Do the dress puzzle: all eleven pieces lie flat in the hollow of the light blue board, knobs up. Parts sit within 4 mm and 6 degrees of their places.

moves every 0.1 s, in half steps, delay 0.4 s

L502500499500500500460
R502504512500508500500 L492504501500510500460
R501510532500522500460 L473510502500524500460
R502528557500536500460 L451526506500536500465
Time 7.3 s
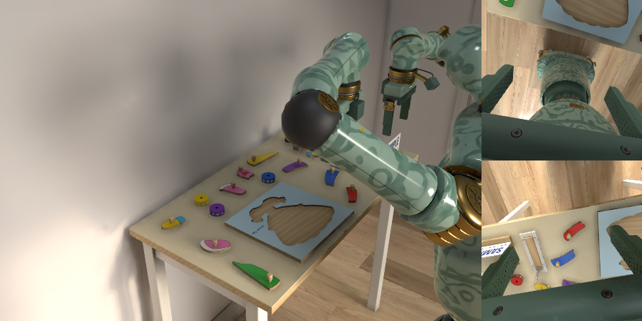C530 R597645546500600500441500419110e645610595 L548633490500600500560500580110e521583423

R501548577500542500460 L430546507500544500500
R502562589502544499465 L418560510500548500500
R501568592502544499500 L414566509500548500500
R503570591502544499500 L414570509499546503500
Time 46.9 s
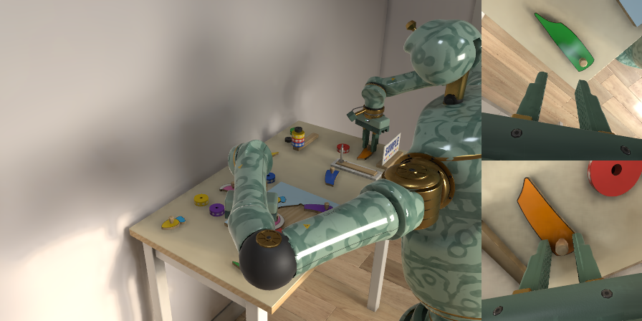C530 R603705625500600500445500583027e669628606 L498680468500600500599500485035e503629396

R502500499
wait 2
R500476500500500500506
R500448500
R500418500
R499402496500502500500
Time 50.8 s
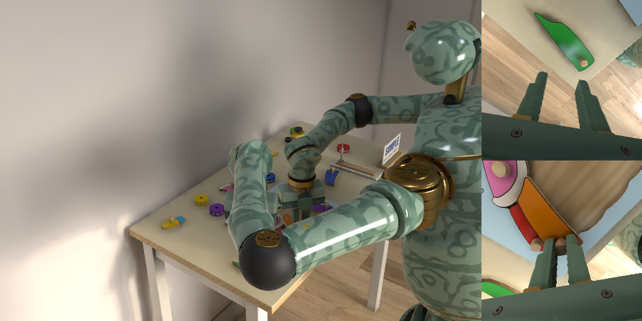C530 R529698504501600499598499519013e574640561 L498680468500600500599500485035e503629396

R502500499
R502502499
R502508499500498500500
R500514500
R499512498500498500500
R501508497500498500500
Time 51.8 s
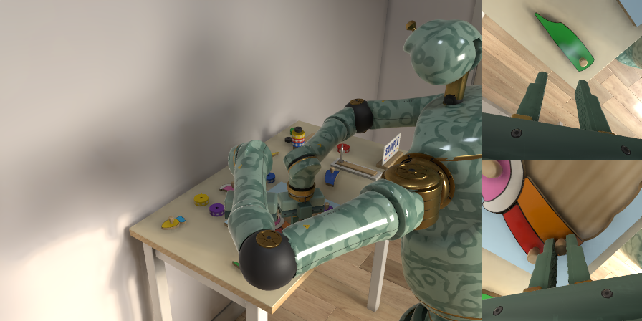C530 R529703504501600500598499519013e574644560 L498680468500600500599500485035e503629396

hold
hold
R503500501
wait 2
R500500500
hold
R500500500500500500512
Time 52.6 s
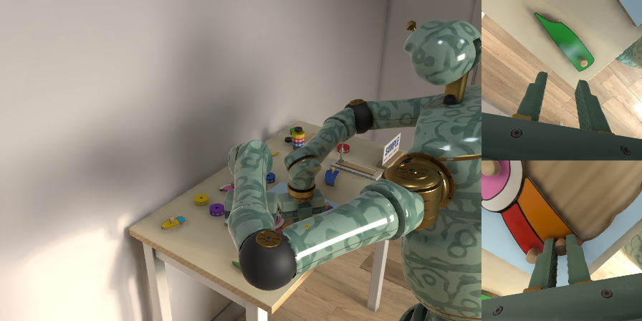C530 R529703504501600500598499520013e575644560 L498680468500600500599500485035e503629396

hold
hold
hold
R502486499
R502464499
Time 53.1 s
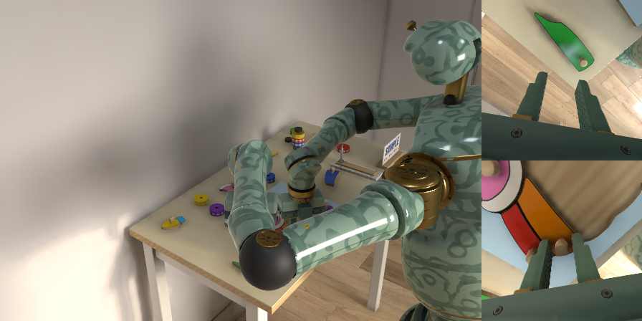C530 R529703504501600500598499520025e575644560 L498680468500600500599500485035e503629396

R509454518500484500511
R521460550500458500500
R533474580500442500500
R541484596500438500500
R546490602501440497500
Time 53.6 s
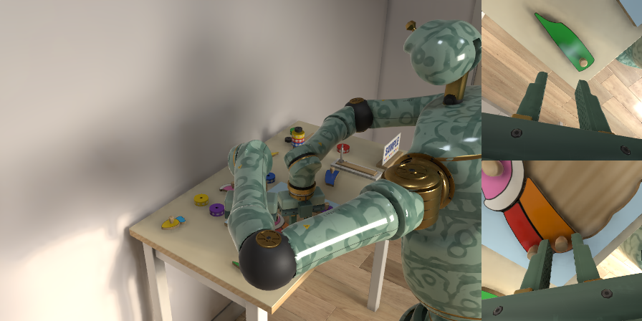C530 R529702504501600500598499520025e574642560 L498680468500600500599500485035e503629396

R546494604501440497500
R546496604499442498500
R546496604500444500500
R544498605502444499500
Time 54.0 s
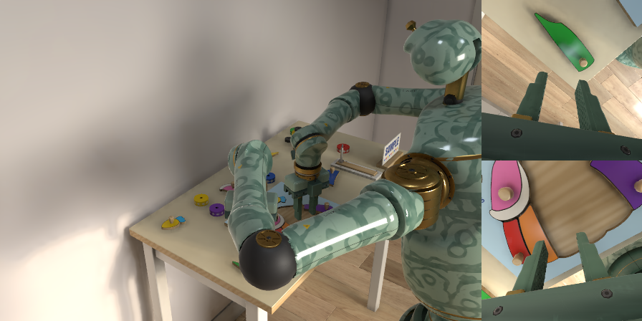C530 R534695516500600500588500548036e581635574 L498680468500600500599500485035e503629396

R544500603502442499500
R546500602499442498500
R546502604499444498500
R546502604502444499500
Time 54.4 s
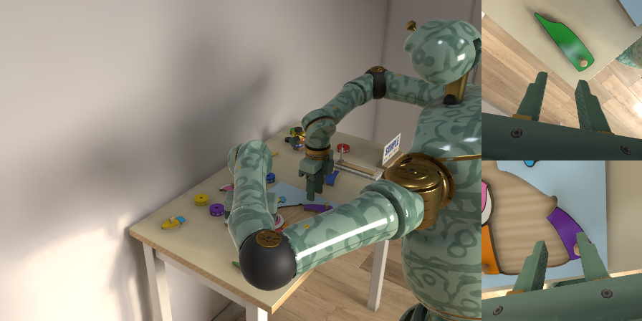C530 R544693540500600499556501583036e595630591 L498680468500600500599500485035e503629396

R546504602502442499500
R544508599500440500500
R540512594500440500500
R533516575502448499500
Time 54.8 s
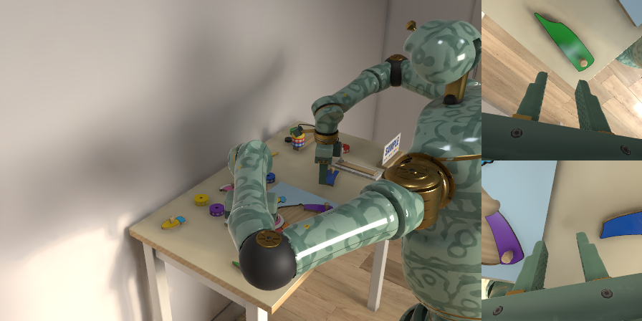C530 R553694562500600499518501598036e612625602 L498680468500600500599500485035e503629396

R522520547502460499500
R510516522500476500500
R505508507
R500502500502498499500
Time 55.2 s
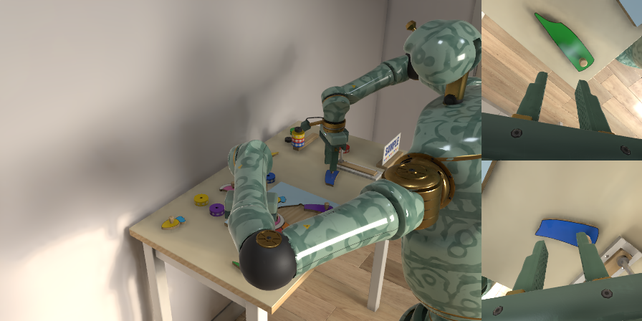C530 R562695582499600499476501597036e628623607 L498680468500600500599500485035e503629396

hold
R499498498500500500500
hold
hold
